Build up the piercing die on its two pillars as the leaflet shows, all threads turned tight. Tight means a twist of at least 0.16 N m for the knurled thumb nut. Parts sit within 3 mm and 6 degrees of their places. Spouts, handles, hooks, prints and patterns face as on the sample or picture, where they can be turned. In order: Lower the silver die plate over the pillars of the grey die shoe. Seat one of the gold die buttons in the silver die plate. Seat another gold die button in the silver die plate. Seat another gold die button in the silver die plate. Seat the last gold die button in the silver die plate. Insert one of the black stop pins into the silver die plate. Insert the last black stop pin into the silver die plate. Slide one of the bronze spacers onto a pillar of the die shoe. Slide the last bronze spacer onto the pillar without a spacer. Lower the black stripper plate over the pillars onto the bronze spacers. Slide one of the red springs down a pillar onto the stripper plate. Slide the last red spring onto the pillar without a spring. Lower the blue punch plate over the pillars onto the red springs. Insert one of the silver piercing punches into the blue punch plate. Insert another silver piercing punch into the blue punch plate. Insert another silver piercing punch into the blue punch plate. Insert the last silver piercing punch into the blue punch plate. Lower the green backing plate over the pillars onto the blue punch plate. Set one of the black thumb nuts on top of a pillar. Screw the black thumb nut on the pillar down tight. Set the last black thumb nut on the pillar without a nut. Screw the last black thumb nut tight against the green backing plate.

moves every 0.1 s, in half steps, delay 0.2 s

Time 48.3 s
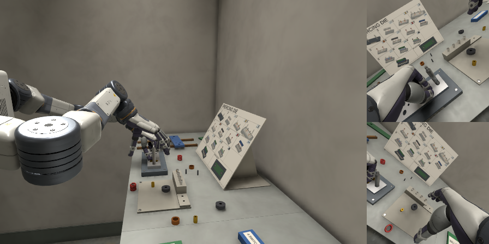C513 R470564432501600500597499526096t515488623i521606624m504606625r487607622l472604602e443531344 L464591488506598481400506499000t517462625i517450625m507457572r490460563l479461557e364553537

L484546522
L482544514m500500497r500500497l500499498
L482542504
L486542494m500500497r500499497l501499498
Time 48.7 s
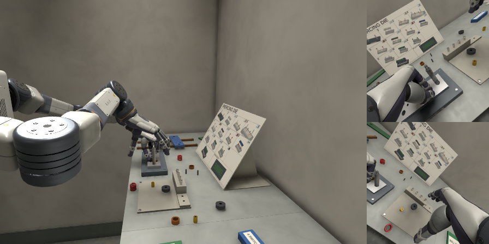C513 R470564432501600500597499525096t515488623i521606624m504606625r487607622l472604602e443531344 L463592489507598480400507500000t519462625i517451625m506457568r490460560l479461555e362553538

L492540488
L499540484i502512496m500499498l500499498
L505538484
L512540486m500499498r500499499
